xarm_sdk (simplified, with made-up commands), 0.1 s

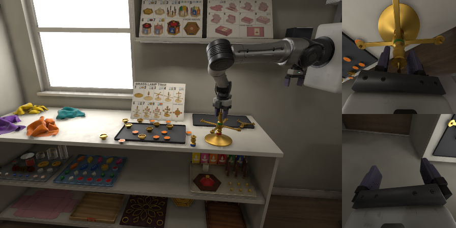R 453 -149 306, 0 0 -100, 1 100 0, 94. L 291 459 168, 1 -1 -100, -87 -50 0, 41. Base. Camera -707 966 570, 92 -19 -35, -19 -98 1
right.set_servo_cartesian([453.3, -149.0, 306.2, -179.9, -0.1, 179.5])
right.set_gripper_position(850)
left.set_servo_cartesian([291.0, 459.3, 167.5, -179.9, -0.7, -60.2])
left.set_gripper_position(374)
base.move(0.0, 0.0, 0.0)

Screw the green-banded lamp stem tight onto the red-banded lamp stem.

right.set_servo_cartesian([453.5, -148.9, 305.9, -179.9, -0.1, 179.5])
left.set_servo_cartesian([290.9, 459.3, 167.6, -179.9, -0.7, -60.7])
left.set_gripper_position(184)
base.move(0.0, 0.1, 0.0)
